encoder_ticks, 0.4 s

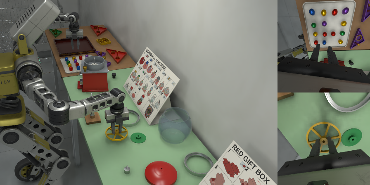R joints 96 78 -101 98 -89 85 -66, 410 -429 46, 0 0 -100, 100 -7 0, 25. L joints 123 75 -110 110 -78 99 -71, 379 363 157, 0 0 -100, 97 -26 0, 26. Torso joints 319. Base. Camera 29 -1518 1024, 34 77 -54, 92 -38 5
3145,2930,901,3162,1030,3019,1298,25,3446,2906,800,3296,1158,3170,1240,26,319,0,0,2048

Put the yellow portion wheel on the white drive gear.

3175,2840,951,3250,1066,3088,1665,15,3446,2906,800,3296,1158,3170,1240,26,319,0,0,2048
